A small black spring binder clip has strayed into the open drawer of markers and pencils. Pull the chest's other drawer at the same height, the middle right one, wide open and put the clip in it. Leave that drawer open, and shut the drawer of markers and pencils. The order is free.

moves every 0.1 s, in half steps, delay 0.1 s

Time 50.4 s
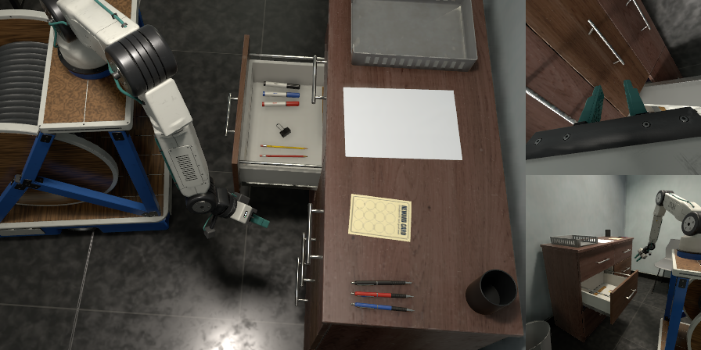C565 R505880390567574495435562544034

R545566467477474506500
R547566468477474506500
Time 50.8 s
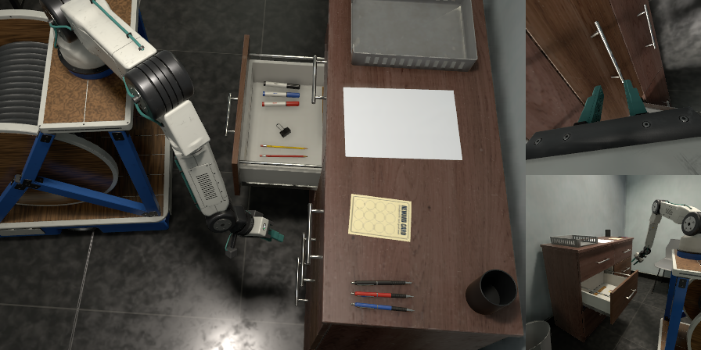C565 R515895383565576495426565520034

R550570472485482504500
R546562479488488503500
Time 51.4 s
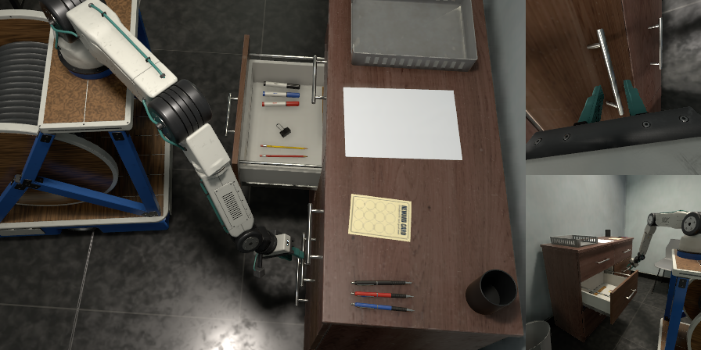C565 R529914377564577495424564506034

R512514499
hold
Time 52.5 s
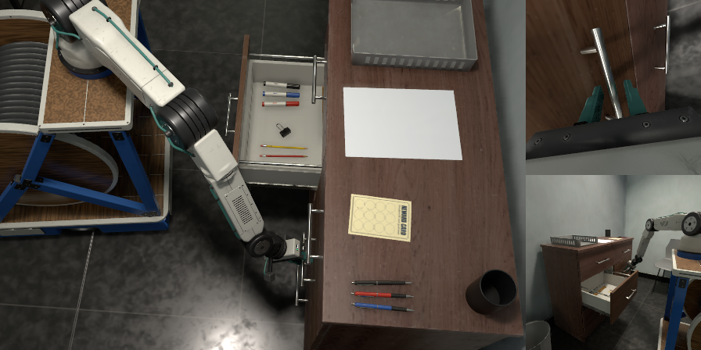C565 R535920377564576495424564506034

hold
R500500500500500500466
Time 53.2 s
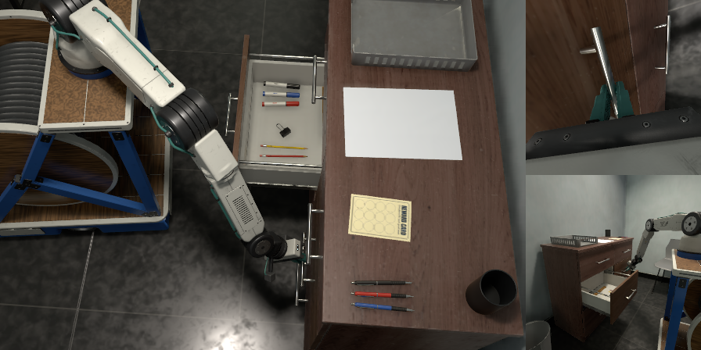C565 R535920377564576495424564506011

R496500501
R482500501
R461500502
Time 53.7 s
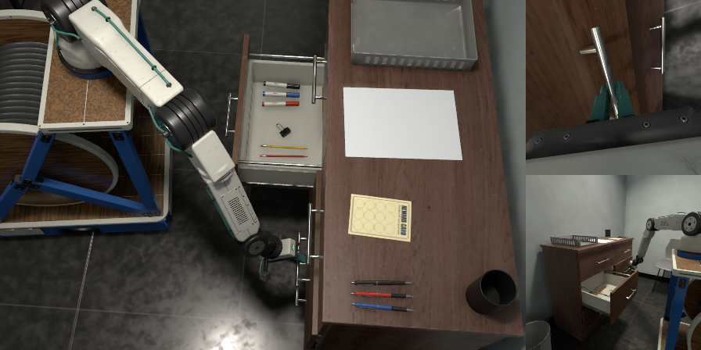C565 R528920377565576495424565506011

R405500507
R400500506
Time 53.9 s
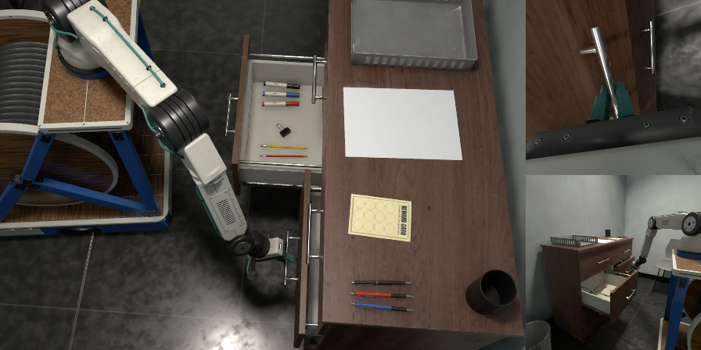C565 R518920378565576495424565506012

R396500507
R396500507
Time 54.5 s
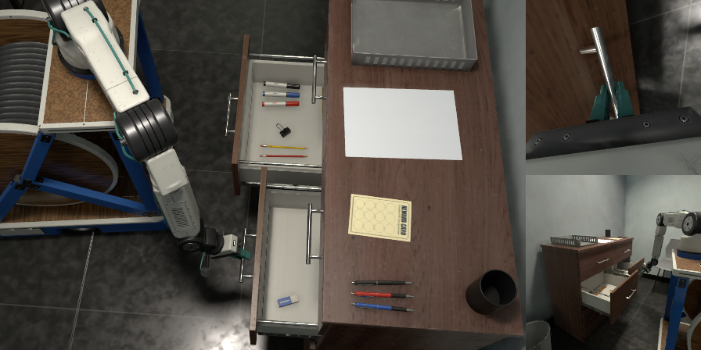C565 R485920381565576494424565505011

R398500507
R403500508
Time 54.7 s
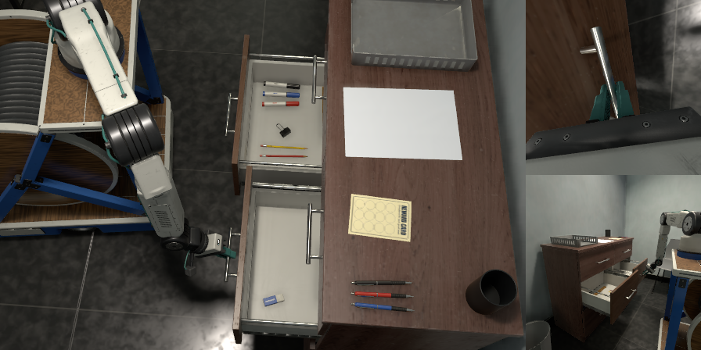C565 R474920381565576495424565505011

R411500508
R421500507
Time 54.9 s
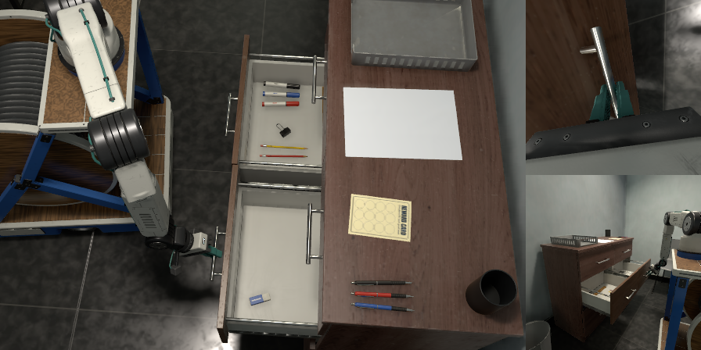C565 R464920382565576495424565505011

R437500505
R449500503
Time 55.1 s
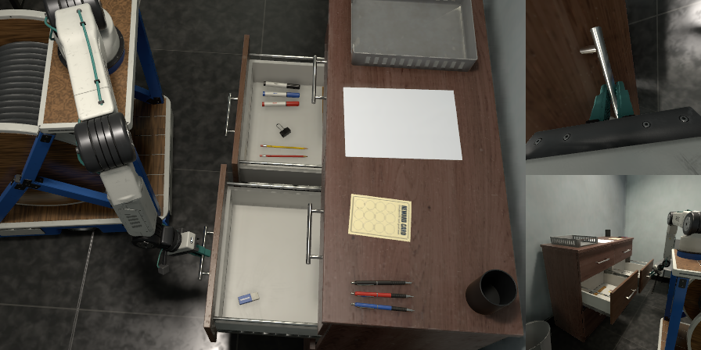C565 R458921383565576495424565505011

R466500503
R478500502
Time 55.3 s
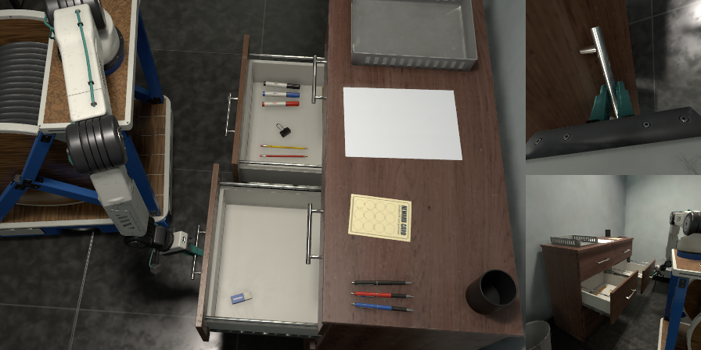C565 R453921383565576495424565506011

R488500501
hold
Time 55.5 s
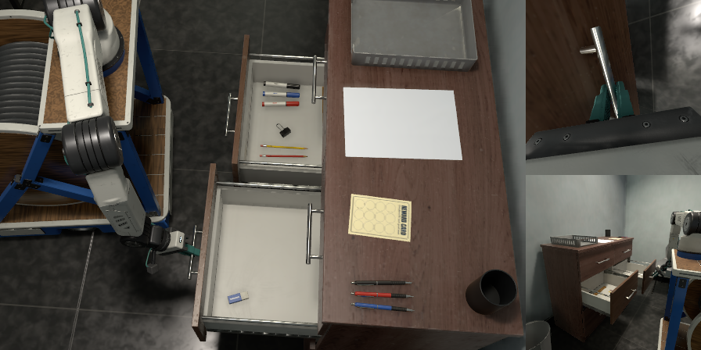C565 R451921383564576495424565506011

hold
hold
R500500500501500502524
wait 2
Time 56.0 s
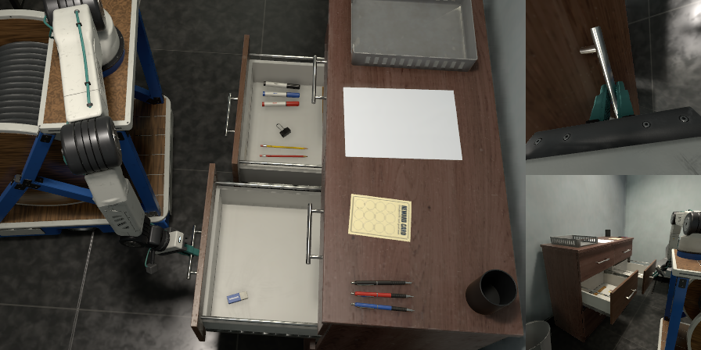C565 R451921383564577495424564506011

hold
hold
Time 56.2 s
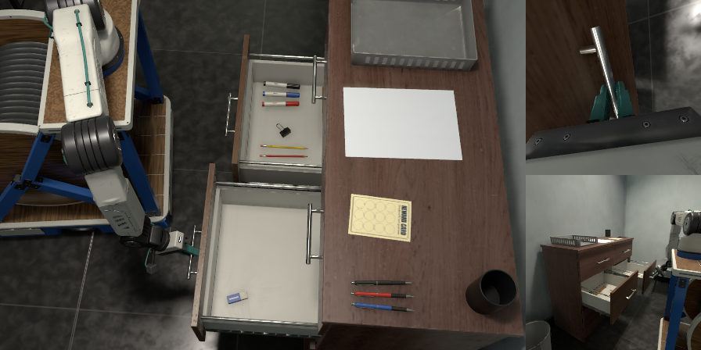C565 R451921383564577495424564506014

hold
R492488500
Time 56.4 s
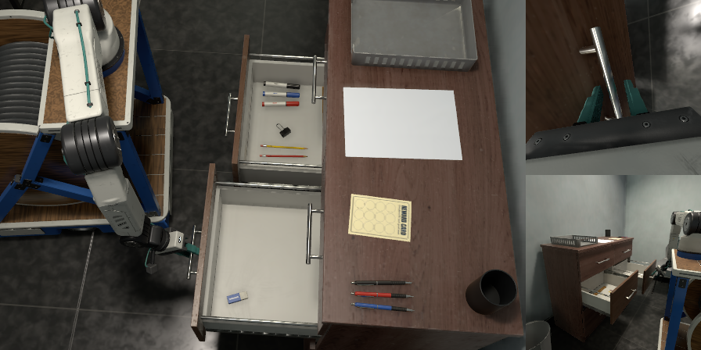C565 R451921383564577495423564506035

R476470502
R463446508
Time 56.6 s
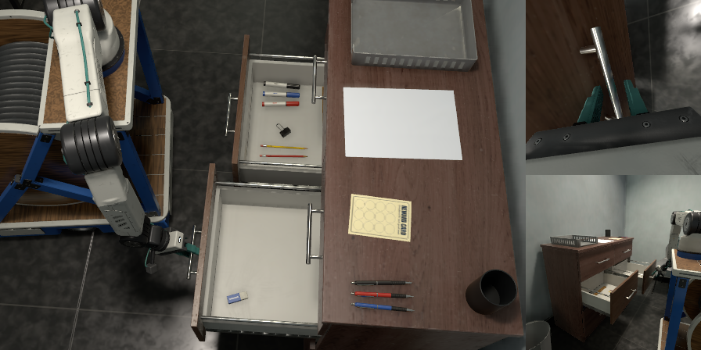C565 R451920383564577495423564506035

R457422516499496504500
R464406526498492509500
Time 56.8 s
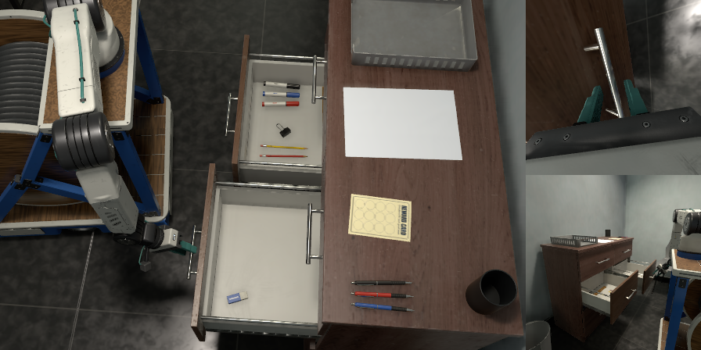C565 R445912384564577495423564505035

R481402538499490513500
R505408550500486516500
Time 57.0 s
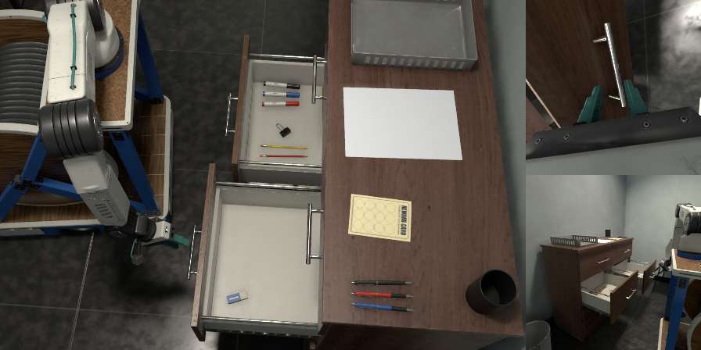C565 R442901388561580496421561502035

R526416559501484518500
R544426565501484518515
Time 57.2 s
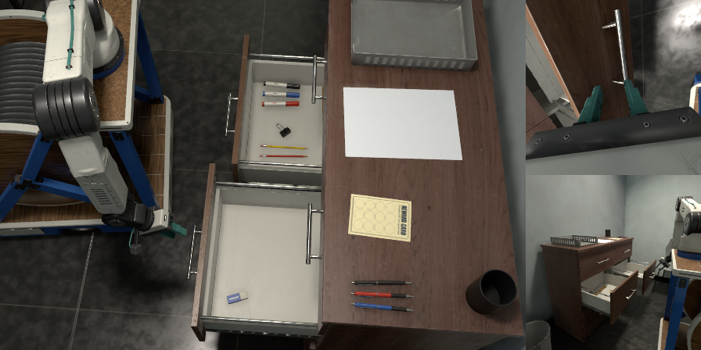C565 R443891393555583499417555498035

R560438567499484519500
R568450568499484519500
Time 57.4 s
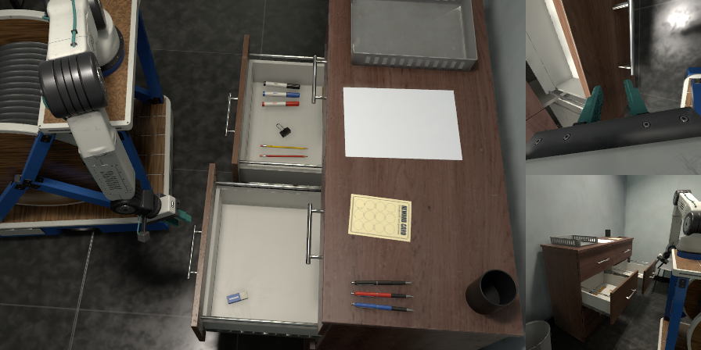C565 R449884400549587502413549493035

R575458569498484517500
R577468568496484518500
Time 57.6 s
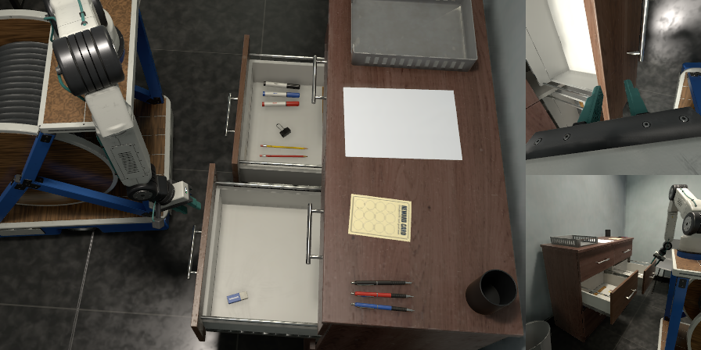C565 R456878408543590504410543487050

R579476568494484516500
R579484570494486516500
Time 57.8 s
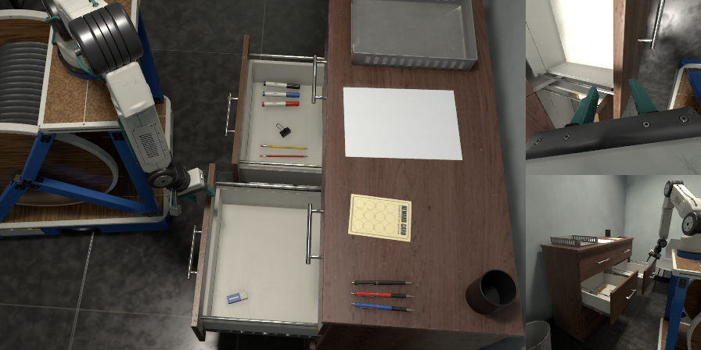C565 R465875415536593505409536481050

R581490571493488514500
R581498571493488512500
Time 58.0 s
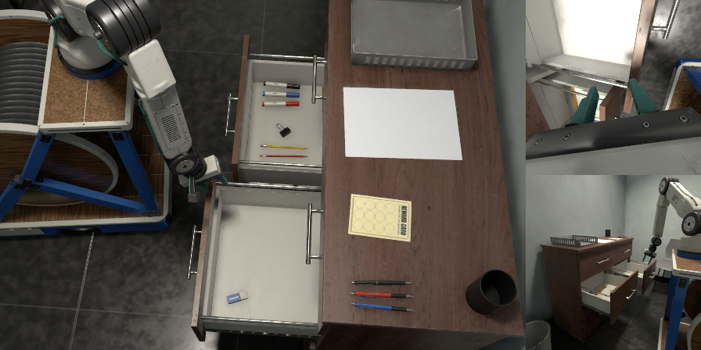C565 R474874423530595504408530476050

R580504572493488512500
R576512575491486511500
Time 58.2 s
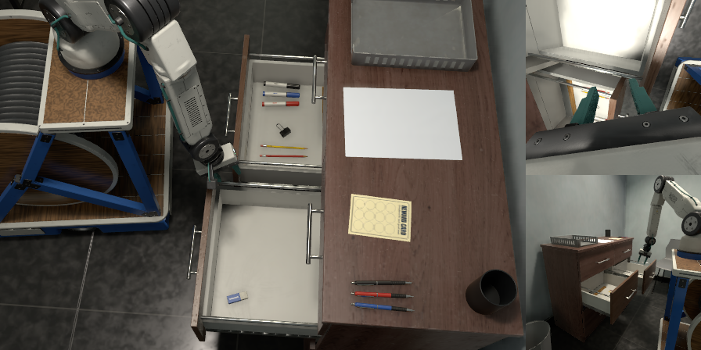C565 R483874431525597503408525471050

R574520575489488511500
R568530575488488509500
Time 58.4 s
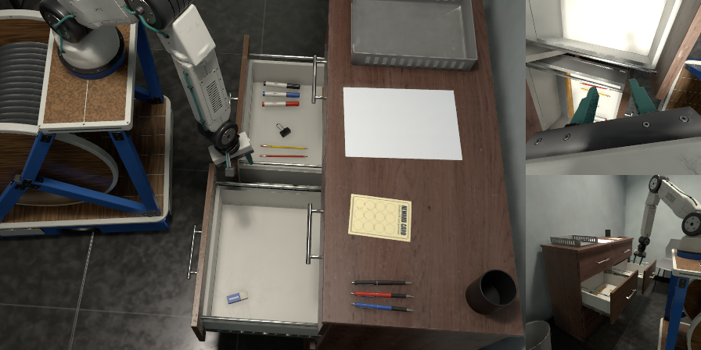C565 R491875439521598500408519465050

R564540576490488509500
R557546574489490507500
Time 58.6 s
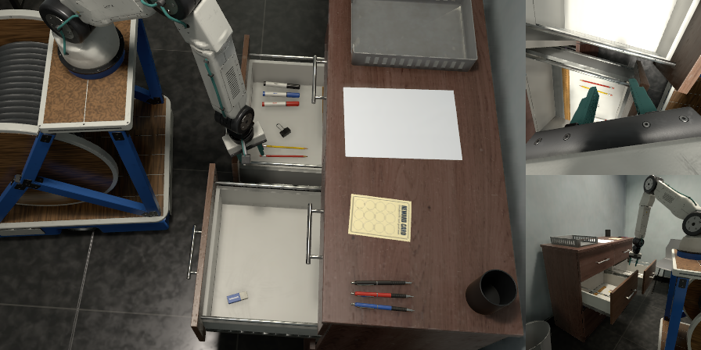C565 R498879448517598496409514460050

R550550569489490507500
R543554567489490505500
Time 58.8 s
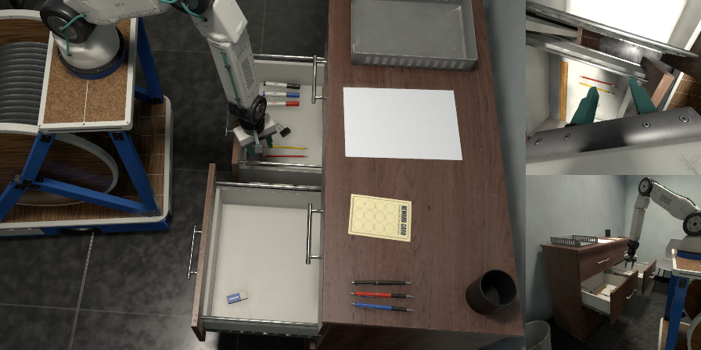C565 R504885456514599493410509456050

R539560568488492503500
R537564569490492501500
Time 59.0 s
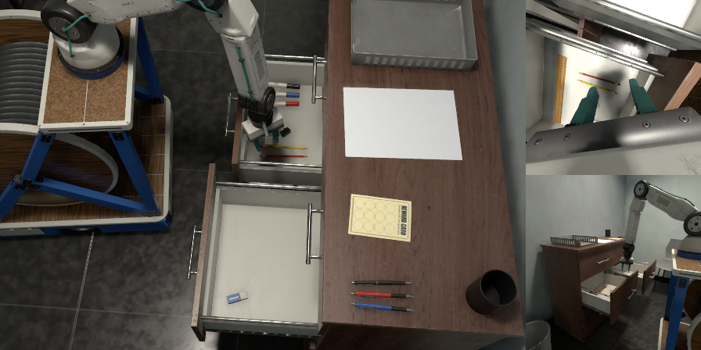C565 R509891463512599489412505453050

R535568567489490499500
R533570568489490499500
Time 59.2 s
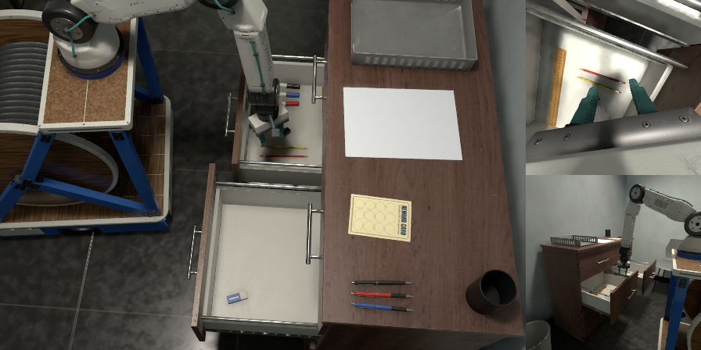C565 R513899471512598485413503450050

R531572568489490499500
R529574567489490497500
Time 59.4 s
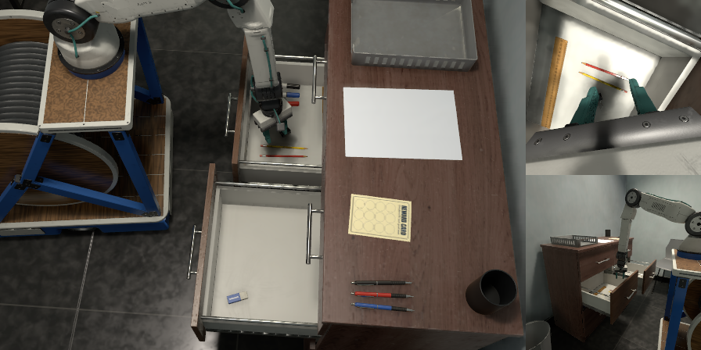C565 R516907478513597481415501447050

R526574565490490494500
R525570562490490494500
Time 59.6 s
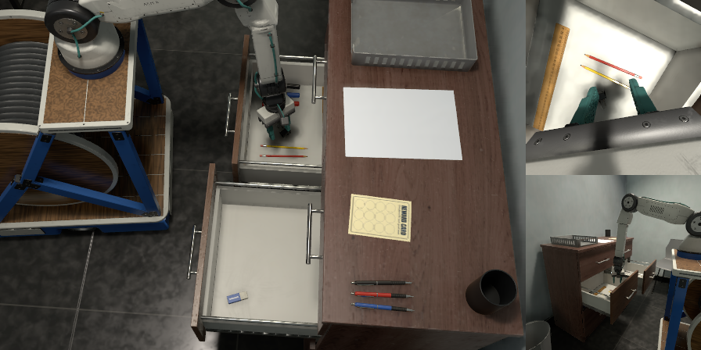C565 R519915485515596478418500443050

R521562554492492494500
R516548543495494495500
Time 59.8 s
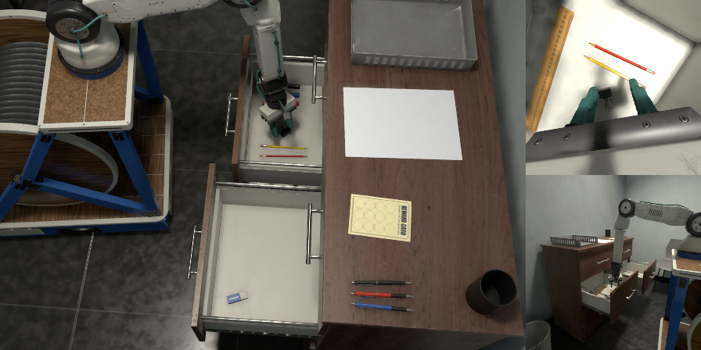C565 R521923492518595475420499440050

R510532528497496497500
R507518517497496497500
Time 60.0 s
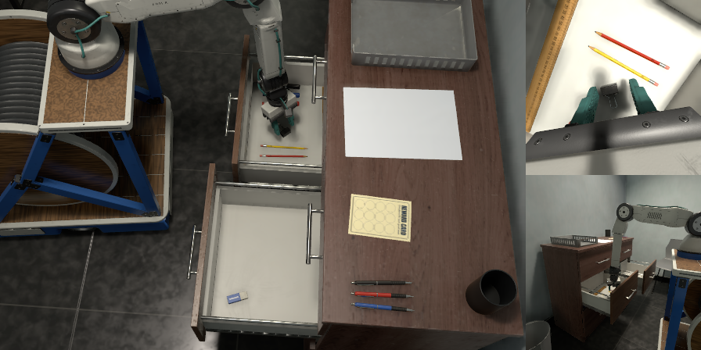C565 R523927496520594473421499439050

R502508508
R501502502
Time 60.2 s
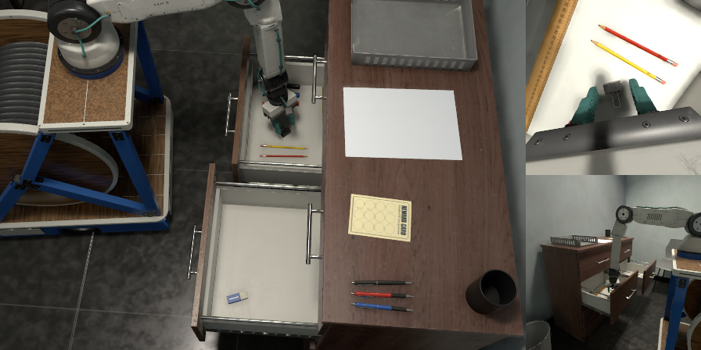C565 R523929498521594473422499438050

hold
hold
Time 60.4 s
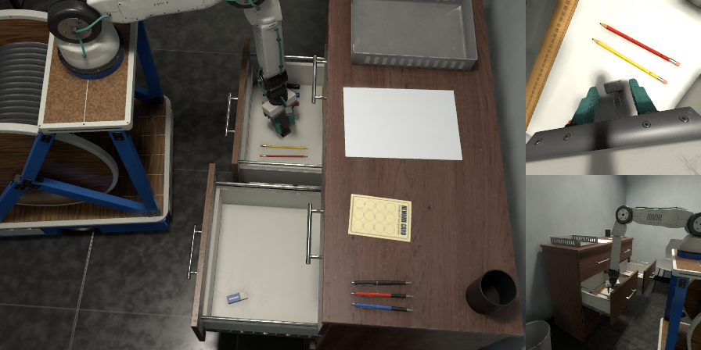C565 R523929498521594473422500438050

R500514500
R502528501
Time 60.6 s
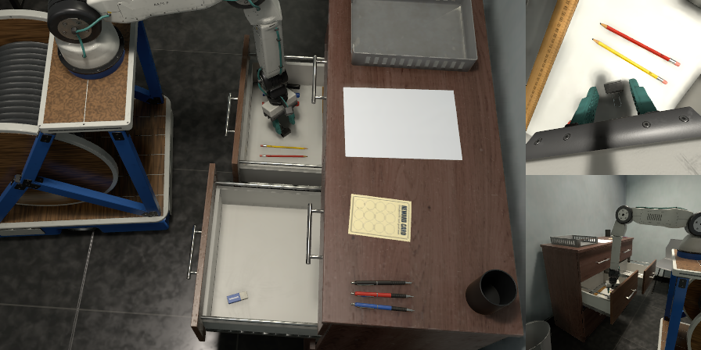C565 R524930498521594473422500438050

R502536501
R502536499
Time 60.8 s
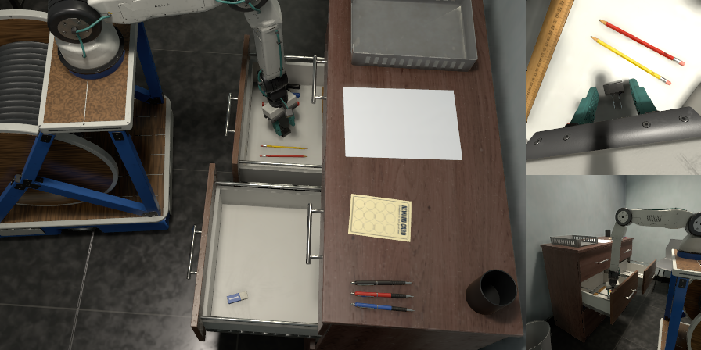C565 R524934498521594473422500438050

R500530500
R500520500
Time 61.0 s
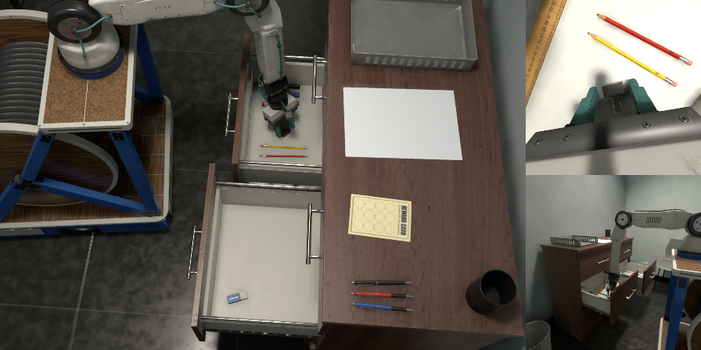C565 R524938498521594473422500438050

R500510500
R500502500
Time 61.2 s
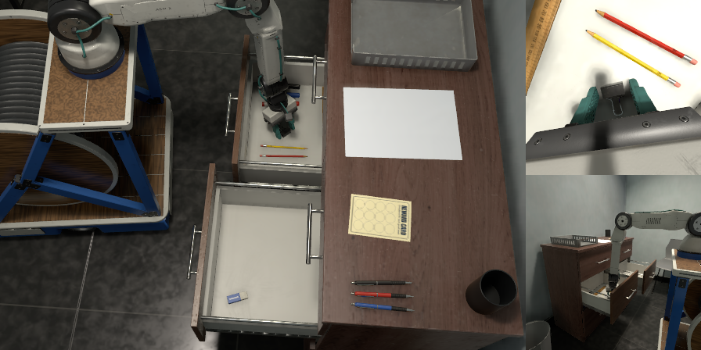C565 R524939498521594473422500438050

hold
R500500500500500500460
R500500500500500500460
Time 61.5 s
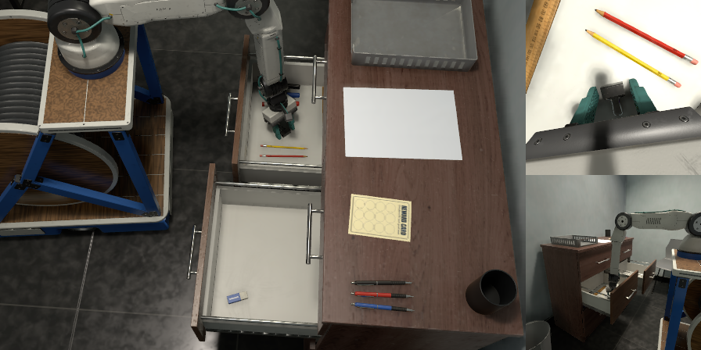C565 R524939498521594473422500438050

R500500500500500500460
R500498500500500500461
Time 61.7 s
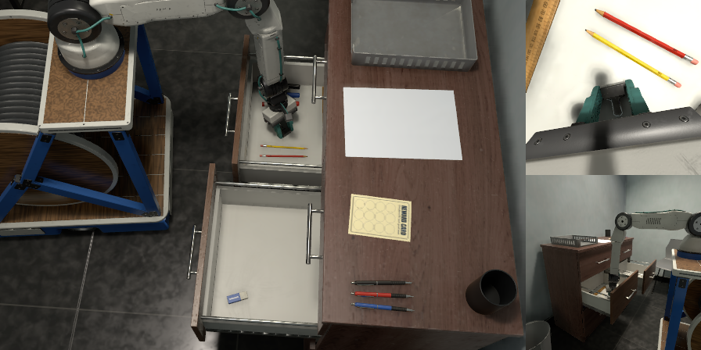C565 R524939498521594473422500438033

hold
hold
hold
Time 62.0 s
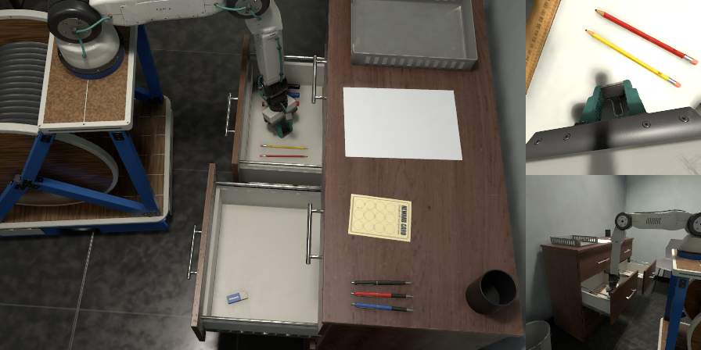C565 R524939498521594473422500438033

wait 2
R500476500
R499450498
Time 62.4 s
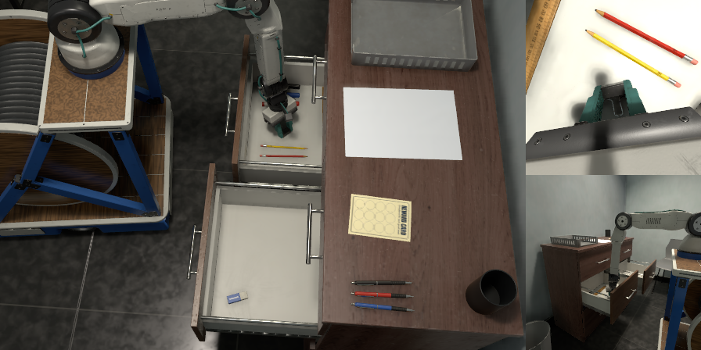C565 R524937498521594473422500438033

R499426490501498502500
R499414480501494504500
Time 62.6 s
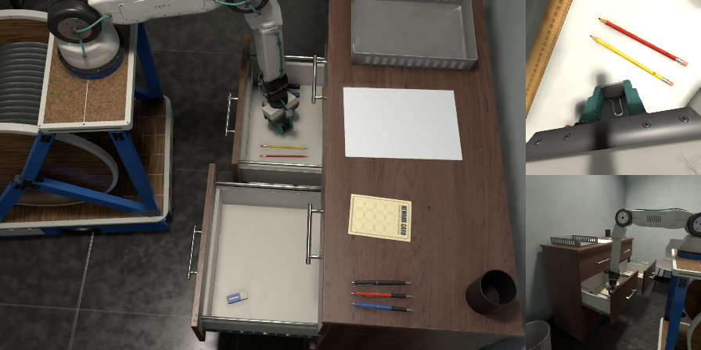C565 R524929497521594473422499437033

R497406466501492504500
R495408450501490504500
